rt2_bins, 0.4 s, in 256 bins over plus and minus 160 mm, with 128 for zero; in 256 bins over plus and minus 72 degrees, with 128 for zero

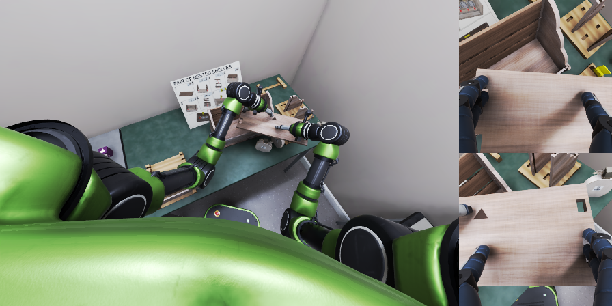R 557 -196 234, 52 2 -85, -6 -100 -6, 126, tips 0 -72 145, 12 71 147, -12 71 146. L 639 -19 232, 44 -12 -89, -12 -99 7, 126, tips 0 72 146, 12 -71 147, -12 -71 147. Base. Camera 94 11 861, 41 9 -91, 21 -98 0

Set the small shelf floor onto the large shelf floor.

0 128 128 128 128 128 128 0 128 128 128 128 128 128 128 128 128 128 128 128 128 128 128 1 128 128 128 128 128 128 128 128 127 122 131 127
